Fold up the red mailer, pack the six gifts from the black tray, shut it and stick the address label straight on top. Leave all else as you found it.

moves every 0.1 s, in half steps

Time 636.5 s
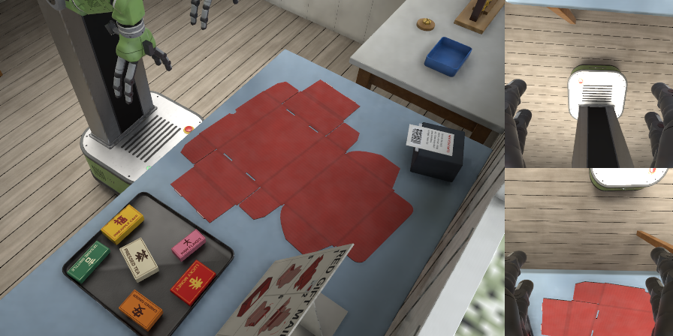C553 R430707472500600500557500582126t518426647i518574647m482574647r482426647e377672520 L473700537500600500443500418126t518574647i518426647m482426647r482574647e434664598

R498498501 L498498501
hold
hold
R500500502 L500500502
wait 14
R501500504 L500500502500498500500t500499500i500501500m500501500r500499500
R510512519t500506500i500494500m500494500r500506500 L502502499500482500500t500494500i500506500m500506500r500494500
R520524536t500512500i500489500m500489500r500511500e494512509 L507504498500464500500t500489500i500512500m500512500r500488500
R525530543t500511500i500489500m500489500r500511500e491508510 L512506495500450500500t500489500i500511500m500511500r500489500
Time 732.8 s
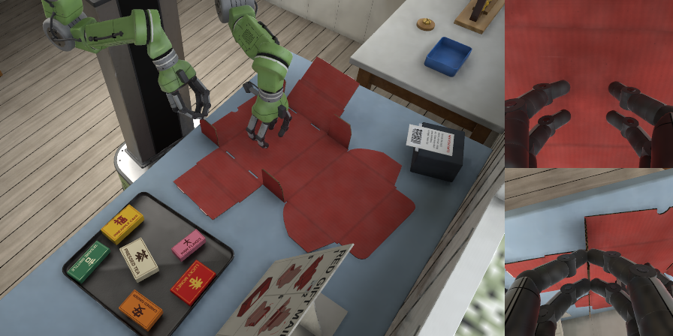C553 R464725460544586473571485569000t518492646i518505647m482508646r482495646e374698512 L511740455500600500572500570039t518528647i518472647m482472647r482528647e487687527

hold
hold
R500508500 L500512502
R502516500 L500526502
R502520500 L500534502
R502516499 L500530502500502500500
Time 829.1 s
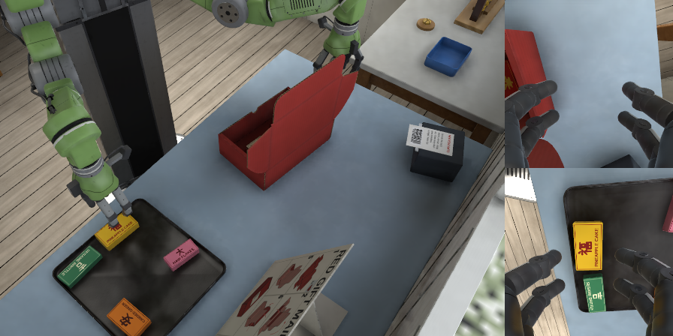C553 R421719383500600501574500433056t518464646i518536647m482536646r482464647e388684446 L557716488500600500582500557068t519542647i518459647m482458647r482542647e488678513

hold
R496530501t500499500i500501500m500501500r500499500e497518505 Le500498500
R494562501
R494584501e492538517
R496584499
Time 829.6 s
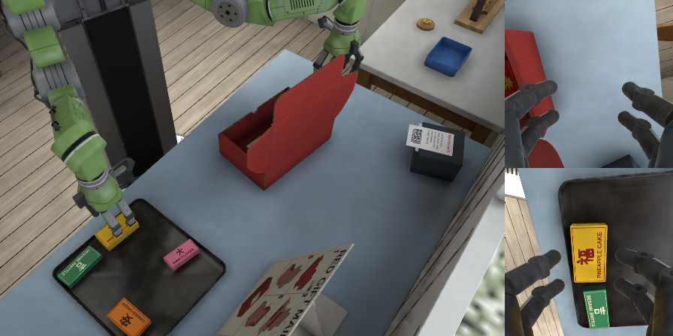C553 R421732383500600501574501433057t518463646i518536646m482537646r482463647e388690448 L557716488500600500582500557068t519542647i518459647m482458647r482542647e487677513

R498574501
R500552502
R500526502
R498510501
hold
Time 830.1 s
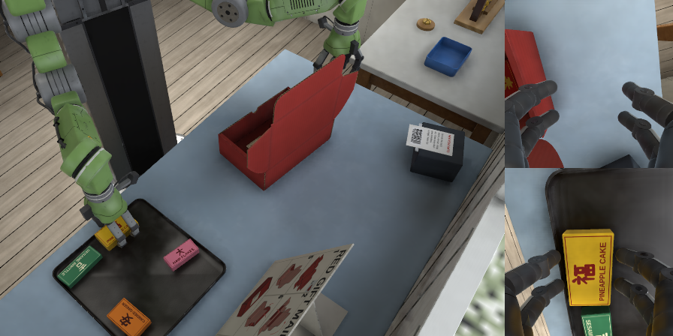C553 R421741383500600500574500433057t518463646i518536646m482537646r482463647e387694450 L557716488500600500582500557068t519542647i518459647m482458647r482542647e487677513

Rt500502501i500497500m500497500r500503500
Rt500505500i500495500m500495500r500505500
Rt500505500i500495500m500495500r500505500
Rt500505500i500495500m500495500r500505500
Rt500505500i500495500m500495500r500505500
Rt500501500i500498500m500499500r500502500
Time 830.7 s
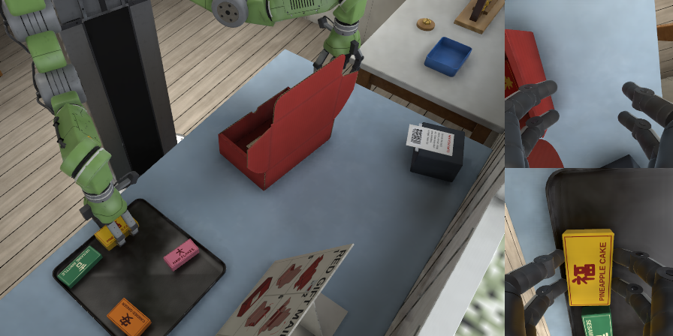C553 R421741383500600500574500433046t518469647i518531647m482531647r482469647e387694450 L557716488500600500582500557068t519542647i518459647m482458647r482542647e487677513

Rt500504499i500493499m500493499r500507499
Rt500508498i500488497m500488497r500512497
Rt500510497i500485496m500485496r500515496
Rt500509498m500486497
Ri500487497m500487497
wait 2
R500468502
R500434502
R501402502
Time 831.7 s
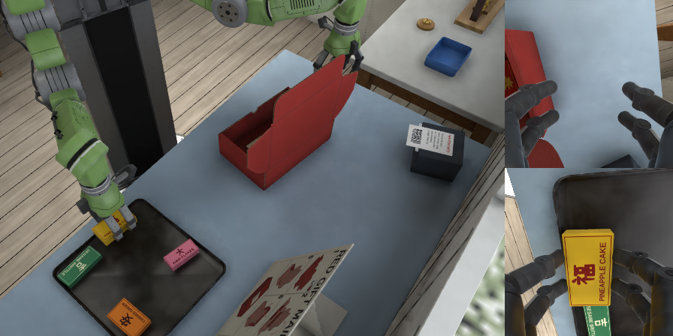C553 R421733383500600500574500433045t518469646i518531646m482531646r482469647e387692449 L557716488500600500582500557068t519542647i518459647m482458647r482542647e487677513

R508390508500496500500
R540406530500480500500
R573440557500462500500
R595472574502442500500
R603488578502426500500
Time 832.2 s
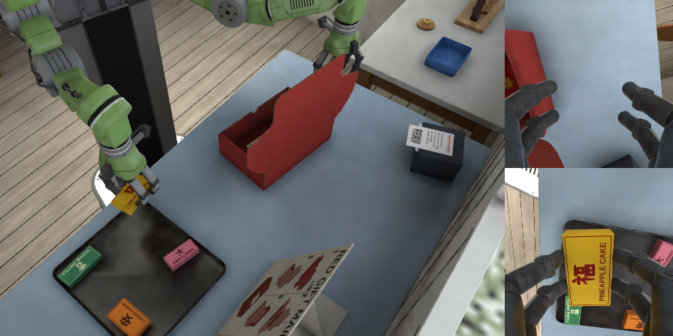C553 R437716394500600500591500458045t518469646i518531646m482531646r482470647e390681450 L557716488500600500582500557068t519542647i518459647m482458647r482542647e487677513

R604498581502416500500
R604498581500410498500
R602498580500408498500
R604498581500408498500
R604498581500414498500
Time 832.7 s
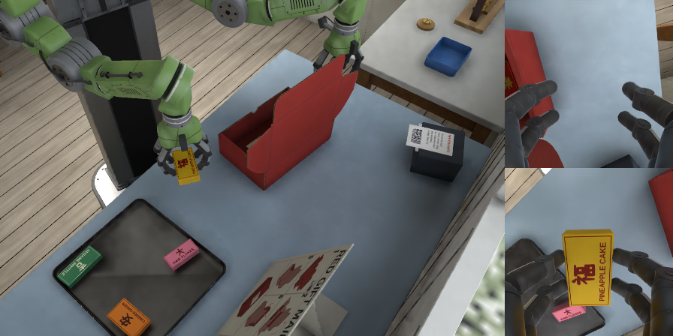C553 R464717414499600499594501535045t518469646i518531646m482531646r482470647e400678452 L557716488500600500582500557068t519542647i518459647m482458647r482542647e487677513

R604498581500422498500
R604498581502440499500
R605498579500456498500
R605496579501476496500
R604496581
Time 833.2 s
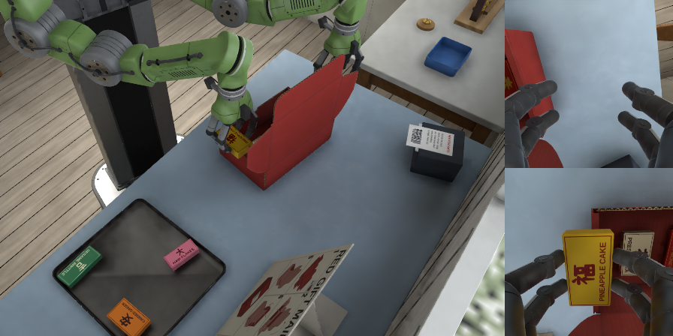C553 R491717434499600500572501570045t518469646i518531646m482531646r482470647e418675454 L557716488500600500582500557068t519542647i518459647m482458647r482542647e487678513

R604496581
R604498581
R604496581
R601502578
R589526567
